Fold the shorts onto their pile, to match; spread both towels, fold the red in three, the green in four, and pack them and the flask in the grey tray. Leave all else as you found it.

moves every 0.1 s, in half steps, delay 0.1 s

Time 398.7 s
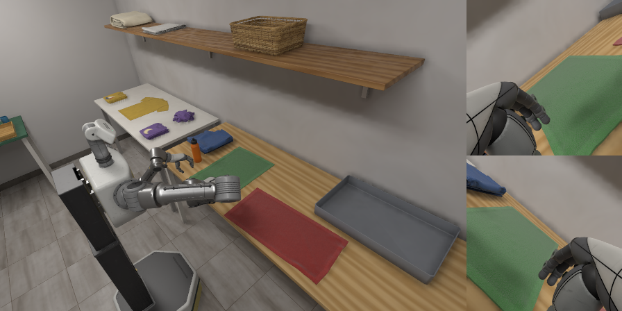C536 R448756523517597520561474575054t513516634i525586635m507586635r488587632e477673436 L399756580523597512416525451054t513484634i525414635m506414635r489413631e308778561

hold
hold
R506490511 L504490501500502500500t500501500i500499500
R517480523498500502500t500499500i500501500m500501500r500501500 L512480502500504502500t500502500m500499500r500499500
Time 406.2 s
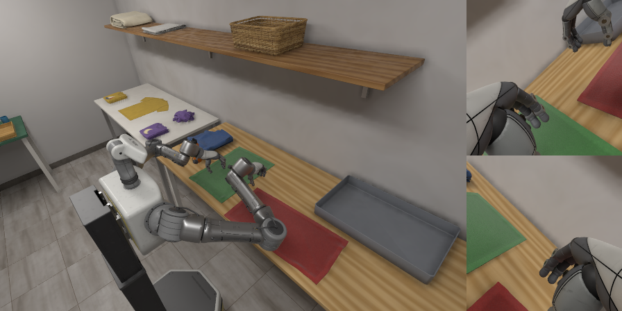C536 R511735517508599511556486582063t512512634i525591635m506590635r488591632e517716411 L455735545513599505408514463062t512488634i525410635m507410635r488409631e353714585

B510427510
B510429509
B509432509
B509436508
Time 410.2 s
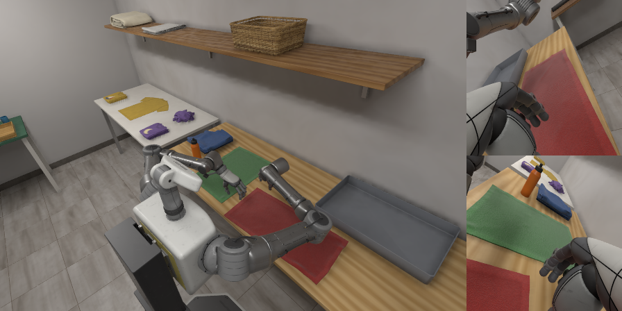C536 R521749523498600505458495591067t512509634i525593635m507593635r488593632e560711413 L477748503507600495415509553067t512491634i525407635m507407635r488407631e368696538

R453534541496468497500i500501500m500501500 L485538493502522502500i500499500m500499500r500499500
R453538539496468497500 L487540494502522502500
R453538537498468498500 L487540494500520500500
R463532530498474498500 L491532494500516500500
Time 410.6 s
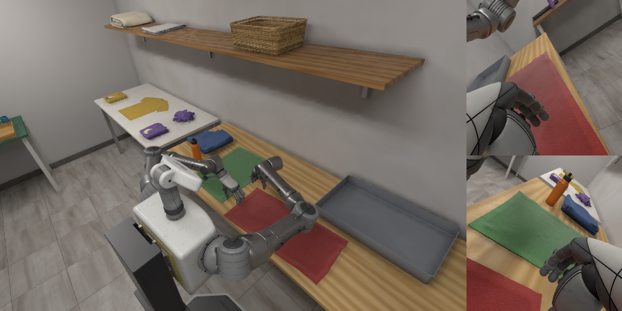C536 R511757531499600501438499578068t512509634i525593635m507593635r488593632e551710426 L474757502505600495424507565068t512491634i525407635m507407635r488406631e368698538

R472522522498482500500 L492522497502512500500
R484510510500490500500 L497510495
hold
hold
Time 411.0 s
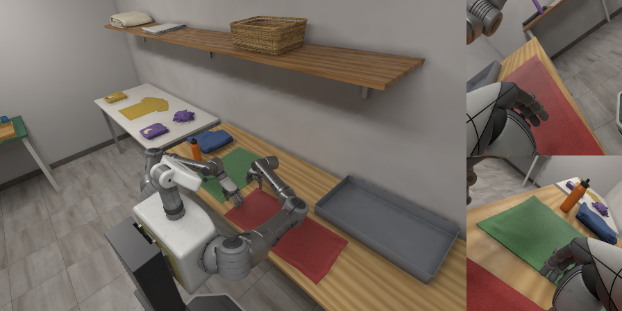C536 R506761536500600500429500570068t512509634i525593635m507594635r488593632e544710434 L473761502505600495429507570068t512491634i525406635m507407635r488406631e369701538

L500498498
hold
hold
R501498496
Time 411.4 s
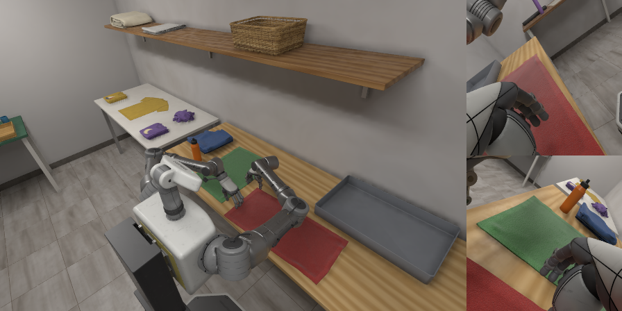C536 R506761536500600500429500571068t512509634i525593635m507594635r488593632e544710434 L473761502505600495429507570068t512491634i525406635m507407635r488406631e369701538

L503498496
hold
R501498496
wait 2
R501506496 L499508496
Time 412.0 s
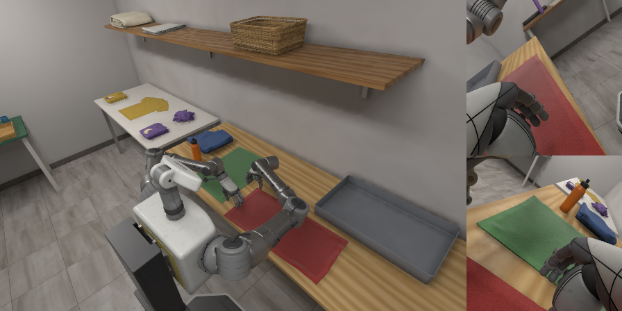C536 R507761536500600500429500571068t512509634i525593635m507594635r488593632e544711433 L473761502505600495429507570068t512491634i525406635m507407635r488406631e369701538

R501516496 L499518496
R499530496498500500500 L501530496
R498538498e487510506 L500538498
R500542498500500498500 L500542498498500500500
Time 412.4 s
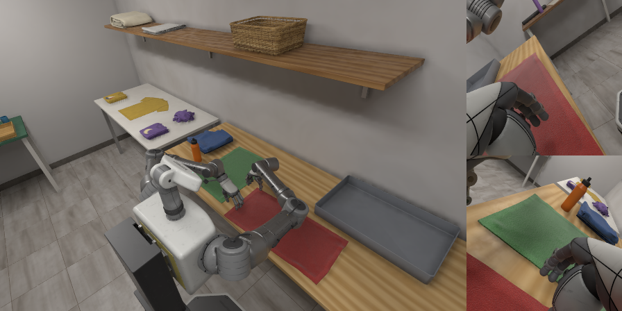C536 R507764535500600500429500571068t512509634i525593635m507594635r488593632e543712433 L473765502505600495429507570068t512491634i525406635m507407635r488406631e369703538

R500542498500500498500 L498542498
R499534496 L500534498
R499526496 L500526498
R501520496 L499520496
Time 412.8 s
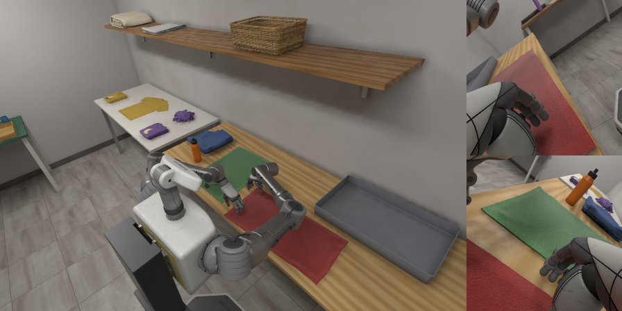C536 R507773535500600499429501571068t512509634i525593635m507594635r488593632e541715434 L473773502505600494429508570068t512491634i525406635m507407635r488406631e370708537

R501516496 L499518496
R500512498 L500514498
R500508498 L500510498
R498504498
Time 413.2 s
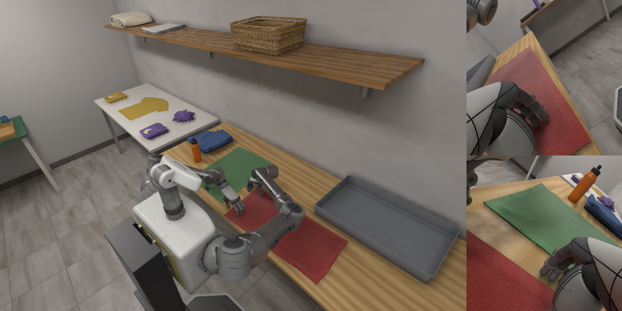C536 R507777535501600499429501571068t512509634i525593635m507594635r488593632e540717434 L473777502505600494429508570068t512491634i525406635m507407635r488406631e370711536

hold
hold
R500502498500500500500 Lt500501500
hold
Rt500502500i500498500m500498500r500499500 Lt500499500i500502500m500502500r500502500
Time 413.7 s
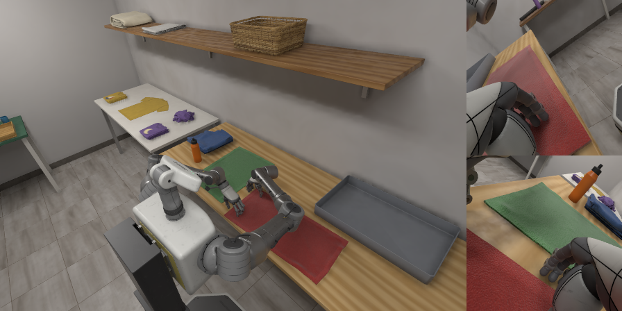C536 R507778535501600499429502571069t512508634i525593635m507593635r488593632e539718434 L473777502505600495429507570068t512491634i525406635m507407635r488406631e370711536

R503500496t500504500i499497500m500499500r500496500 L501504496498500498500t500495500i500503500m500501500r500505500
R503502494t500510500i499494500m500497500r500494500 L503504494t501490500i500506500m500503500r500506500
R503502492500500500500t501520499i499489500m500494500 Lt501480499i499510500m500505500r500505500
R503502492t501522497i500488499m500493499r500496500 L505504493496502497500t502477498i499510499m500506499r500503500
R503502492t502525496i500487499m500490499r500495500 L506504491t502472496i499513499m500509499r500504500
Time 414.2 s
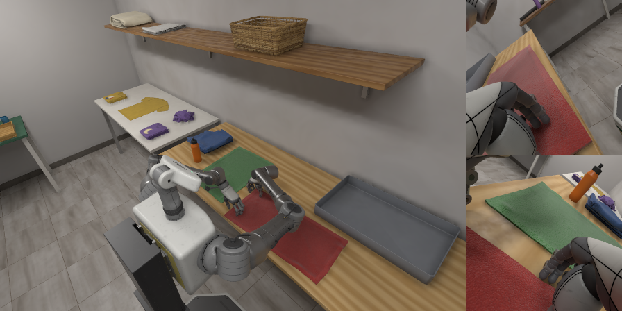C536 R507778535502600499429502571053t513518634i524584635m507589635r488588632e540718434 L473777502505600495429507570054t513483634i524415635m507411635r488412631e371711536

R503502494t501515497i500491499m500491499r500492500 L505502493497500495500t499505500i501498500m500501500r500501500
R503500494t499505500m500493500r500491500 L503500494t498513502m500501501r500501500
R503498492t498499501m500496500r500492500 L501498494t497515502i501495501m500501501r500503500
R503498492t498495502i500501501m500499501r500497500 L501502494498500500500t498512502i500499501m500502501r500502500
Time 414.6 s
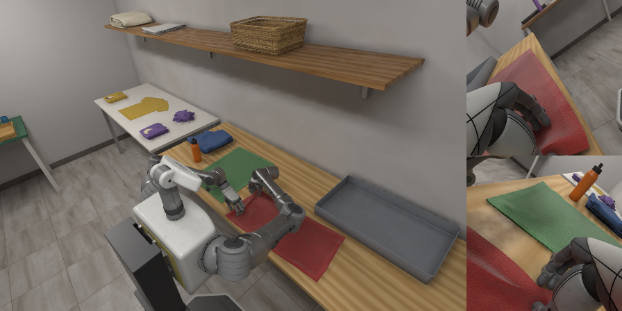C536 R508778534501600499429502571026t516534632i524574634m507579634r488579632e540718433 L475777501507600493429510570043t514475633i525416635m507415635r488414631e371712536

R505500495t498491502i500504501r500501500 L501504494t499506501i500501500m500501500
R505500495t498487502i501507501m500503501r500505500 L503504494498500498500t499503501r500503500
Rt498491501i501503500m500500501r500502500 Lt500494499i500505499m500502499r500506500
R503502492t499491501r500501500 L503504494498500498500t501483497i499510499m500505499
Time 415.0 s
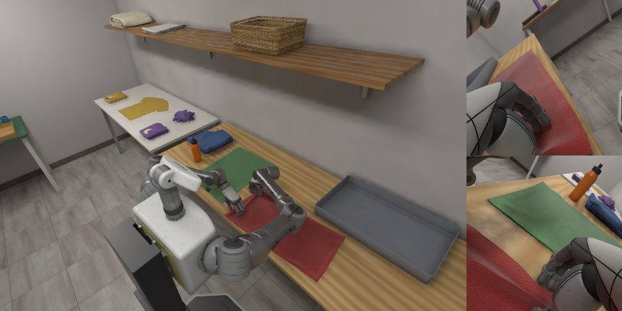C536 R509777533501600499429502571037t515526633i525579635m507580635r488580632e541718432 L475777500508599493429511570046t514479634i525417635m507416635r489417631e371712536

R505502493t500497501m500498500r500498500 L503506494496500497500t502471493i499516497m500508498
R505502493498500500500t500502500r500496500 L505504493t502471491i499516496m500509498r500502500
R505502493t501510499i499496500m500497499r500495500 L503500492498500498500t501480493i499513497m500509498r500505500
R503502492t501519495i499490498m500494498 L503498494498500498500t499493499i499507499m500507500r500506500
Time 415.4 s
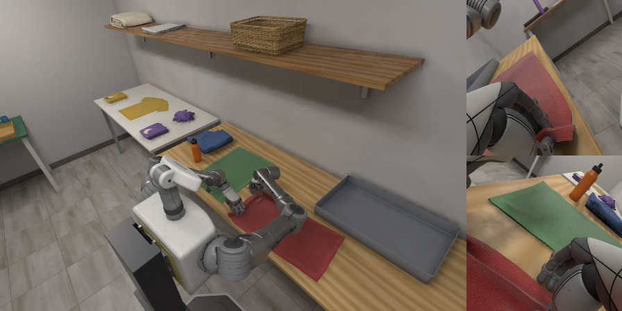C536 R509778533502600498429502571037t514526634i525579635m507579635r488577632e542718432 L476778499509599491430512570006t519452627i524433632m507425633r489422631e371713535

R503502492t503529490i498484496m500491497r500497500 L503498494498500498500t498500501i500504500r500506500
R503502492t502527491i499484496m500491498r500497500 L503498494498500498500t498502502i500503500m500502501r500506500
Rt501517494m500493499r500496500 L503500494498500498500t498504502i500502500r500506500
R503498492502500500500t499510497i499491498m500495499r500496500 L503500494t498506503i500500501m500500501
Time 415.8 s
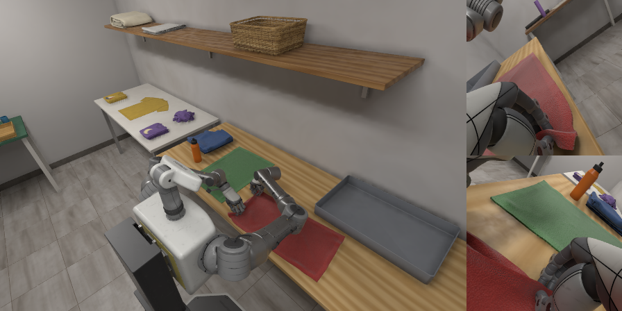C536 R510778532501600498429503571003t519549628i524567633m507569633r488573632e542718431 L476778499510599490430515570004t518453629i524434633m506431633r489430631e371714535

R503498492t499509497m500495499r500495500 L503500494498500500500t498504502i500500501m500500501r500503500
R505500493502500500500t499507498i499491498r500495500 L503500494498500498500t499501501m500501501
R505500495502500502500t499508497i499490497m500495499 L503500494t499497499i500502499m500502500r500502500
R503500494502500502500t499508497i499490497r500497500 L503500494498500498500t500491497i500505498m500504499r500502500
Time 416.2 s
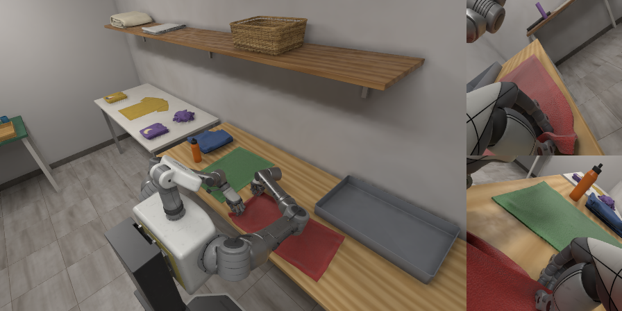C536 R511778531501600499429501571001t519549629i524567634m507567633r488567632e543718430 L477778498512599488430516569008t517458632i524435634m506432634r489434631e371714535

R503500492502500502500t500511496i499488497m499494499 L505500493t500488496i500507498m500504499
R505500493504500503500t500514494i499486496m499494498 L505500495498500498500t501481492i499511496m500506498
R505500493t500515493i499485495m499493498r500498500 L503500494498500498500t501481492r500501500
R503502494t500514494i499486495m500493498r500498500 Lt501483493i498511497r500502500
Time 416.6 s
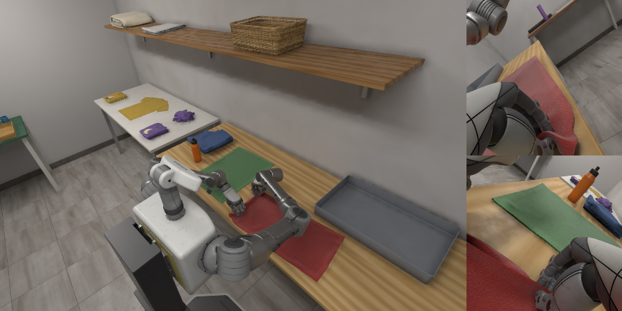C536 R512778531499600501429499571000t519549629i524566634m506566634r488565632e545719428 L478778497513598487430518569001t518454631i524437633m507436633r489435631e371715535

Rt500511495i499488496m500494498 Lt501486494i499510497
Rt500514494i499486495m500493498r500498500 Lt501483493i499512497m499505499r500502500
Rt501516492i498485494m500492497 L501500496500500500500t502479490i498514495m499507498r500502500
Rt501517492i498484494 Lt502478490
Rt501518492 Lt502477489i498515494m500507497r500502500
Rt501518492 Lt502477489
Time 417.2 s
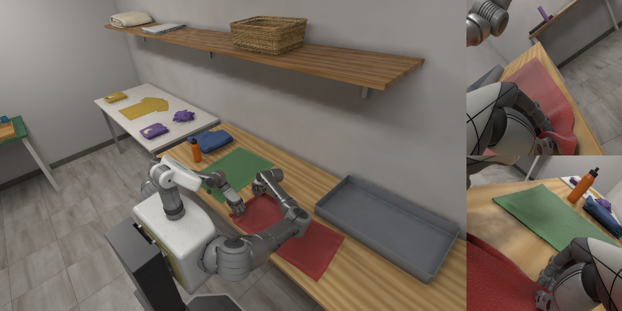C536 R512778530499600501429498571000t519549630i525565634m506565634r488562632e545720428 L478778497514598486430519569000t518453632i524437634m506437634r489438632e371715535

Rt501518492m500492497r500499500 Lt502477489m500507497r500502500
Rt501518491i498483494m500491497 Lt502477489
Rt501518491 Lt502477489i498516494
Rt501518491 Lt502477489m500508497
Rt501519491r500499500 Lt502477489
Rt501519491i497483494 Lt502477489
Rt501519490m499491496 Lt502477489r500502500
Rt501519490i498482493 Lt502476489
Rt501520490m499490496 Lt502476489
R501500496t501520490r500499500 L498500498t502476489m500509497
R501492494t501520490 L501492496t502476488i497517493r500501499
R503482492t502520490 L503480494502500502500t502476488
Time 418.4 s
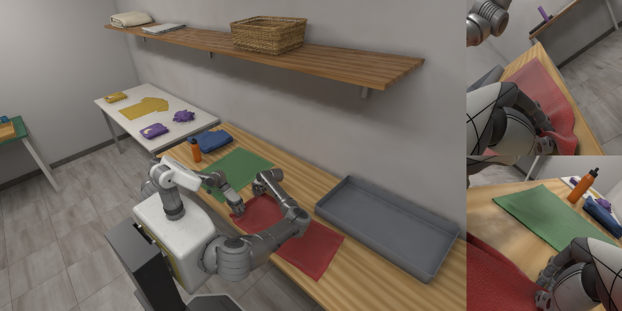C536 R512778530499600501429498571000t519549630i525565635m506564635r488560632e545720428 L478778497514598486430519569000t518453632i525437635m506436635r489440632e371715535

R508466489498500498500t502520490 L508466489503500505500t502476488
R510456485t502520490 L513456484505500505500t502476488r500501500
R515452482t502520490 L515454480506500503500t502476488
R517454481t502520490 L520454479506500503500t502476488
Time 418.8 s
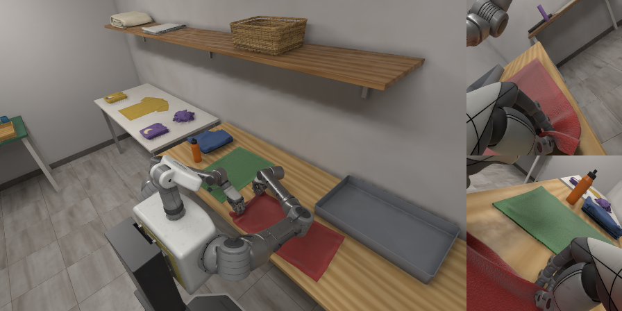C536 R513772529500600500429500571000t519549630i526564635m506564635r488559632e548717426 L479772496511599488430516569000t518453632i525437635m507437635r489441631e373713536

R520454477t502520490e525476484 L522456475503500505500t502476488
R523458473502500502500t502520490e528478480 L525456474503500505500t502476488
R527460472t502520490 L525460470503500505500t502476488
R527462470501500504500t502520490 L527462470505500505500t502475488
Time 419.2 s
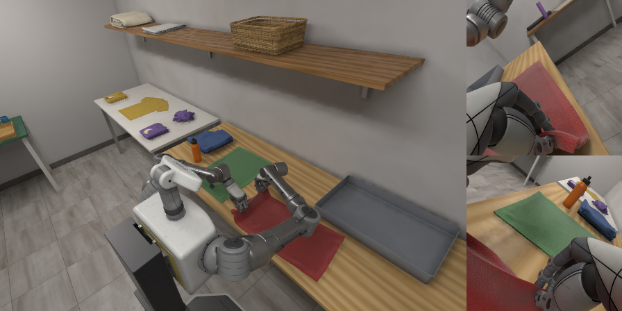C536 R517763525500600501429499571000t519549630i526564635m506564635r488559632e553712422 L484763491509599491429512570000t518453632i525437635m507437635r489442631e379711538

R527466468501500504500t502520490 L528468466505500505500t502475488
R530474466502500502500t502520490 L530472466505500505500t502475488i497518493
R532478467504500503500t502520490 L532478465t502475487m499510496
R532482465t502520490 L534482465504500503500t503475487r500501500
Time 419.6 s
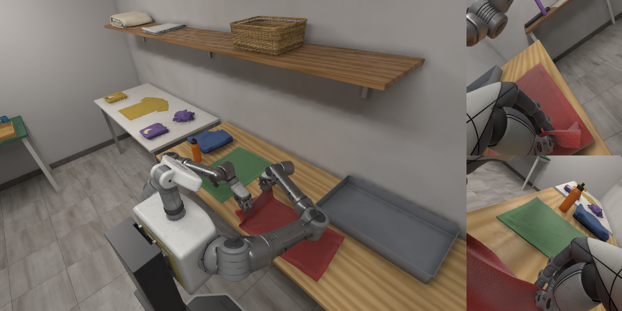C536 R523757519498600502429497571000t519549630i526564635m506564635r488559632e559710416 L489757486505600495429507570000t518453632i525437635m507437635r489442631e390711540

R534484463502500502500t502520490 L534484463505500505500t503475487
R535484461501500504500t502520490 L535486461t503475487
R537488461503500505500t502520490 L537488459504500503500t503475487
R537492461t502520490 L537490459504500503500t503475487
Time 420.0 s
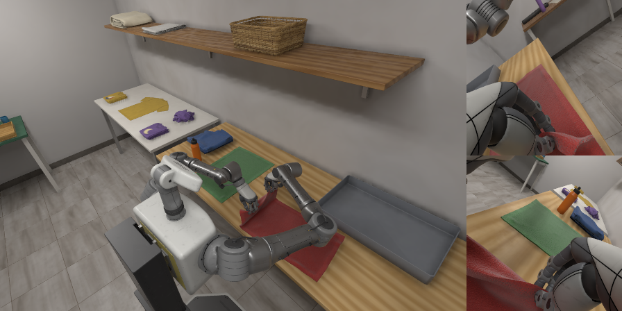C536 R530753512496600504429494571000t519549630i526564635m506564635r488559632e564710408 L496754479502600497429503570000t518453632i525437635m506438635r489443631e402712540

R535494461504500503500t502520490 L535494461505500505500t503474487
R535500461503500505500t502520490 L535498461505500505500t503474487
R535506461503500505500t502520490 L535504461505500505500t503474487
R534510463503500505500t502520490e511508459 L535512461505500505500t503474487
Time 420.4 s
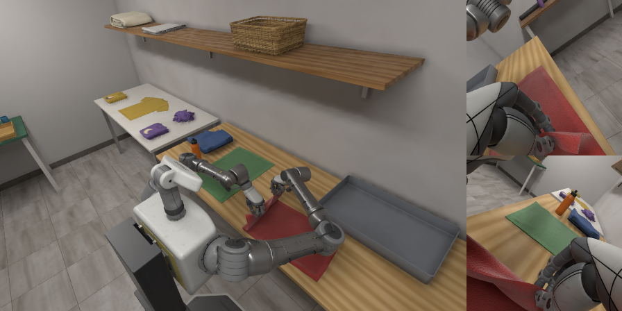C536 R537753505493600507430490570000t519549630i526565635m506564635r488559632e568711398 L504753471499600501429499570000t518453632i525437635m506438635r489443631e416713538

R534516463505500505500t502520490e510508461 L534516465507500505500t503474487
R534520465505500505500t502520490 L532520463507500505500t503474487
R532524465505500505500t502520490 L532522465505500505500t503474487
R529524468503500505500t502520490 L530524466505500505500t503474487
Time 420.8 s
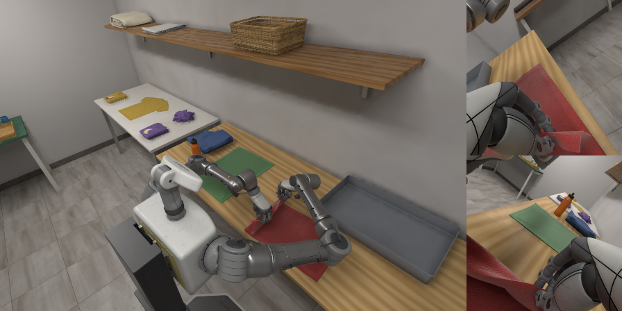C536 R545756497490599511430485570000t519550630i526565635m506564635r488559632e570713389 L511756464495600505429493570000t518453633i525437635m506438635r489443631e429715533

R527526470503500505500t502520490 L527526470506500503500t503474487
R525530472505500505500t502520490 L525530474506500503500t503474487
R523536473505500505500t502520490 L522534475505500505500t503474487
R522538475505500505500t502520490 L520538475505500505500t503474487
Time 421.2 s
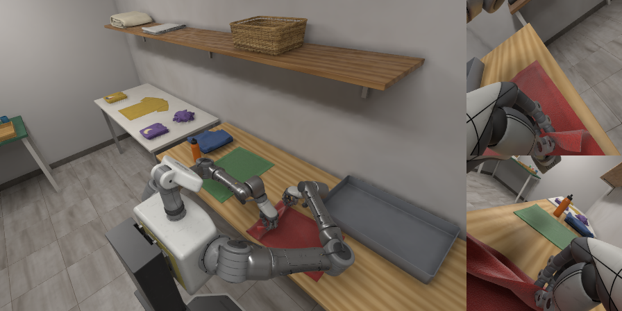C536 R551762491486598514431480569000t519550630i526565635m506564635r488559632e570717382 L517762458491599509430488570000t518453633i525438635m506438635r489443631e438718528

R520540477503500505500t502520490 L520540475506500503500t503474487
R520538477t502520490 L520538477t503474487
R515530482502500502500t502520490 L515530482502500500500t503474487
R510520487t502520490 L510522487t503474487
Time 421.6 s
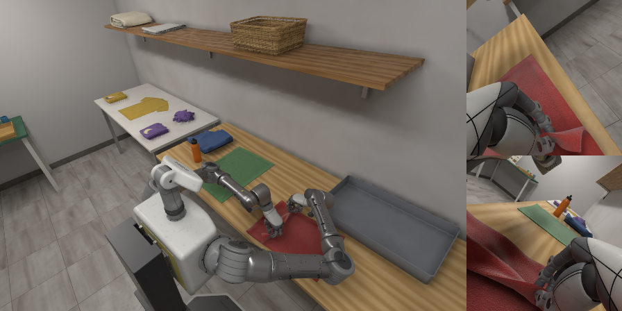C536 R556770487483597516431476569000t519550630i526565635m506564635r488559632e569722377 L522770453488599512430483569000t518453633i525438635m506438635r489443631e445722523

R503510494t502520490 L503510492t503474487
Rt502520490 Lt503474487
Rt502520490 Lt503474487
R496498499t502520490 Lt503474487
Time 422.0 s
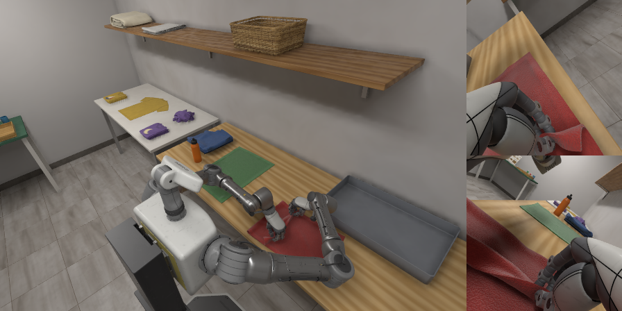C536 R557773485482597517431475568000t519550630i526565635m506564635r488559632e569724376 L524773451488599512430483569000t518453633i525438635m506438635r489443631e447723521

Rt502520490 Lt503474487
Rt502520490 Lt503474487
R496498501t502520490 Lt503474487
Rt502520490 L496498501t503474487
Rt502520490 Lt503474487
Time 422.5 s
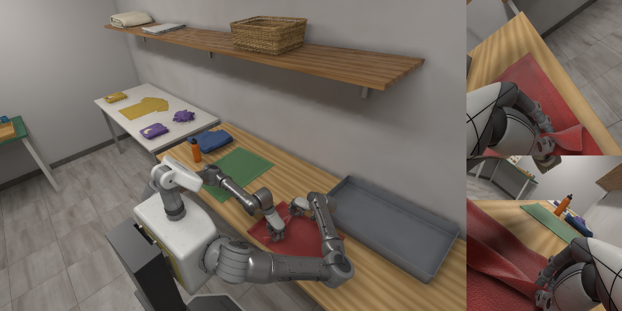C536 R557773485482597517431476569000t519550630i526565635m506564635r488559632e569724376 L524773451488599512430483569000t518453633i525438635m506438635r489443631e447724521

Rt502520490 Lt503474487
Rt502520490 Lt503474487
Rt502520490 Lt503474487
Rt502520490 Lt503474487
Rt501517492i497484494m500491496 L498500500t502477489i497516494m500508497
R498500500498500498500t499505498i498490497m500495498r500502500 L498502500498500500500t500490496i498509497m501504499r500497500
R498502500t498490503i499499500m500501500r500507500 L498502500496500497500t499505500i499501499m501499500r500493500
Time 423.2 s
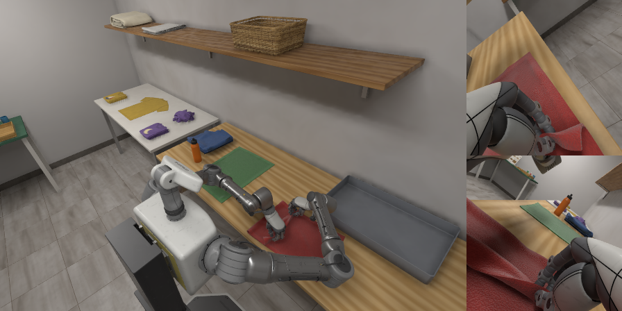C536 R557773485483597517431476569000t519550630i526565635m506564635r488559632e568724376 L523773452488599512430483569000t518454633i525438635m506438635r489443631e446724521

R498500500498500498500t497484504i499503500m500504500r500508499 L498500500498500498500t498513501i500494500m501494500r500492499
Rt497482504i499504500m501505500r500507500 Lt498514501i500494500m500493500r500491500
Rt498487502r500504500 Lt498512502i500494501
Rt499496500i500501500m500501500 Lt499504501i500498500m500498500
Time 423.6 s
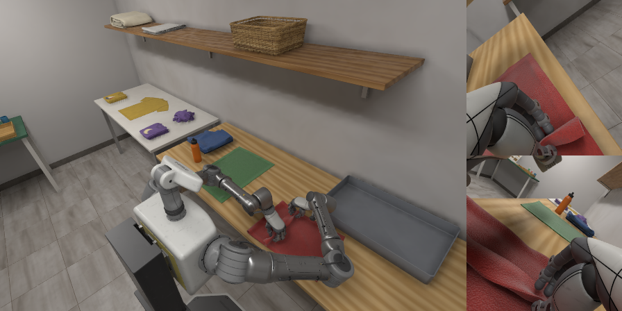C536 R557774485484597516431477569018t516533635i525568635m506568635r488568631e569723377 L524774452489599511430485570017t516466634i525432635m507432635r489433631e446724521

Rt500501500 Lt500499500
R496498499t500500499i500502500m500502500r500503500 Lt500501500i500497500m500497500r500496500
Rt500498500i500503500m500503500r500504500
Ri500503500m500503500r500503500
Rt500499500
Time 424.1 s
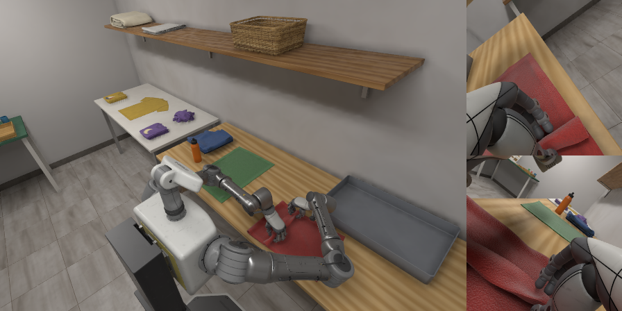C536 R557774485484597516431477569023t515531634i525570635m506570635r488571631e569724376 L524774452489599511430484570024t515469634i525429635m506429635r489428631e446724521

R498496500498500498500t500498500i500503500m500503500r500502500 L496498499498500498500t500503500i500498500m500498500r500498500
R498494498497500495500t499497500i500504500m500504500r500504500 L498496498497500495500t499504500i500497500m500497500r500497500
R498492498493500493500i500503500m500503500r500502500 L498492498493500495500t500503500i500498500r500498500
R500490498493500493500t499495500i500505500m500504500r500505500 L500490498493500493500t499504500i500495500m500495500r500496500
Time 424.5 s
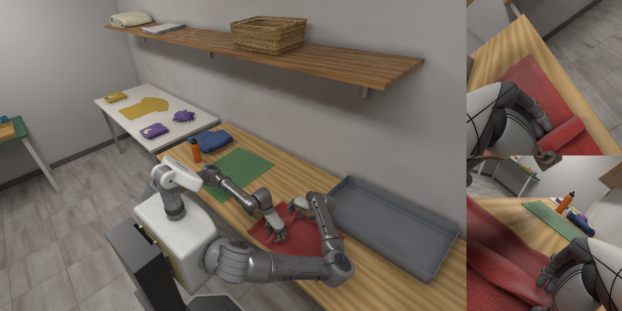C536 R557773485485598515431479569029t515528634i525573635m506573635r488574632e569723377 L524774451490599510430486570029t515472634i525427636m506427635r488426631e445725521

R500486498493500493500t500498500i500502500m500502500r500502500 L500486498493500493500t500502500i500498500m500498500r500498500
R499484496493500493500t499495500i500504500m500505500r500505500 L500484498493500493500t499505500i500495500m500496500r500495500
R501478496493500493500t500498500i500501500m500502500r500501500 L499478496493500493500t500502500i500499500m500499500r500499500
R500470498493500493500t499495500i500504500m500504500r500504500 L498472498493500493500t499504500i500496500m500496500r500496500
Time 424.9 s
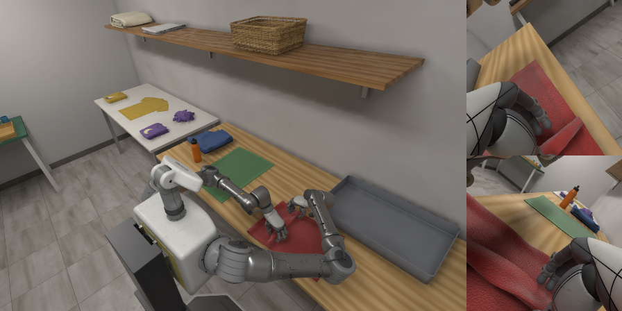C536 R558771484490599510430486570036t514525634i525577635m506577635r488578632e570720378 L524771451495600505429493570036t514476634i525423636m506423635r488422631e442726522

R500460498493500493500t500499500i500502500m500501500r500501500 L500462498493500493500t500501500i500499500m500498500r500499500
R501452496493500493500t499496500i500505500m500504500r500504500e512460512 L503454496493500493500t499504500i500496500m500495500r500495500
R505444493493500493500t500499500i500502500m500502500r500502500 L506444491493500493500t500502500i500499500m500499500r500499500
R510436487495500495500t499495500i500504500m500505500r500505500 L510438485495500495500t499505500i500495500m500496500r500496500
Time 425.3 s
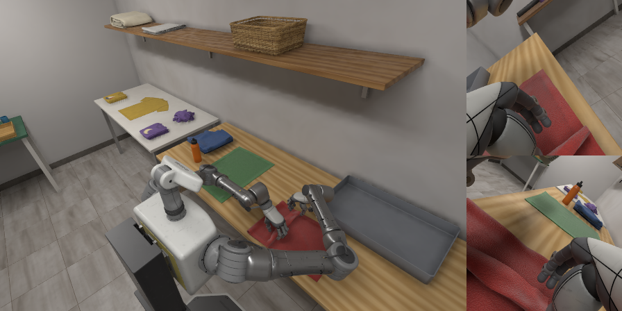C536 R559764483495600505429493571044t514521634i525581636m506581635r488581632e572714378 L525764450500600500429500571043t514479634i525420636m507419635r488419631e441725523

R515436480496500497500t500498500i500501500m500501500r500502500 L515438480496500497500t500501500i500499500m500499500r500499500
R523442473t499495500i500504500m500504500r500504500 L523442473t499504500i500496500m500496500r500495500
R520458477t499494500i500507500m500506500r500506500 L520458477t499506500i500494500m500494500r500493500
R510480485t499491500i500509500m500509500r500509500 L510478487t498510500i500490500m500490500r500490500
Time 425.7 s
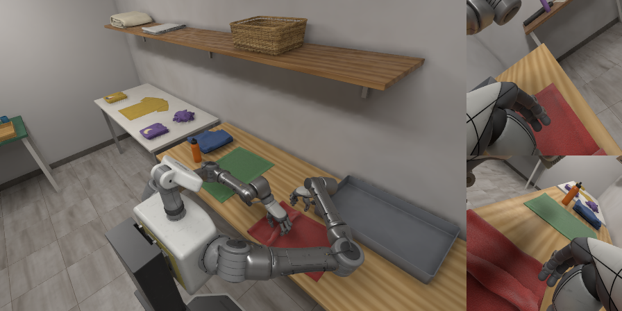C536 R562752480498600503429496571051t513517634i525584636m506584636r488585632e575706376 L529752446502600497429504570049t513482634i525416636m507416635r488416631e446719523

Ri500507500
hold
hold
Lt500500499
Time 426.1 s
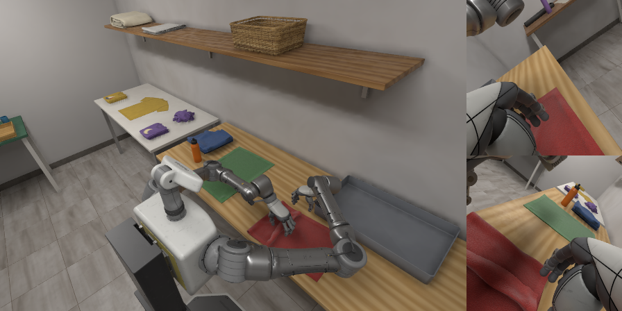C536 R564750478497600502429496571068t512509634i525593636m507593636r488594632e575705375 L530750445502600497429503570068t512492635i525407636m507406635r488406631e449718522

R498498500t500501500i500499500m500499500r501499500 L498500500i500501500m500501500r500501500
R495502505t500503500i500498500 L497502506t500499500
R490506511t500500499i500499500r500499500 L496506514t500492500i500506500m500504500r500504500
R485510516t500499500r500497500 L495512521t501497500i500502500m500503500r500503500
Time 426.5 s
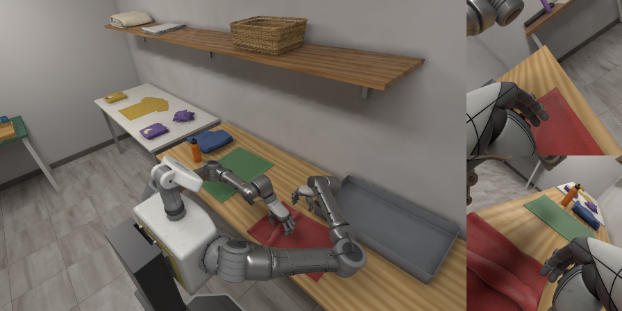C536 R564750478497600502429496571067t512509634i525593636m507593636r489593632e575705375 L530750445502600497429503570068t512491634i525407636m507407635r488406631e448718522

R485514520502500500500t500508500i500495500m500496500r500495500 L494516527t500496500i500502500m500502500r500504500
R485518520t500502500i500499500m500498500r500499500 L493518529498500498500t501486498i499508499m500505499r500503500
R483520519t501504500i500496500m500496500r500498500 L494518527t500498500i500503500m500503500
R483518519t501503500i500495500m500495500r500496500 L492520525t500499500i500504500m500505500r500504500
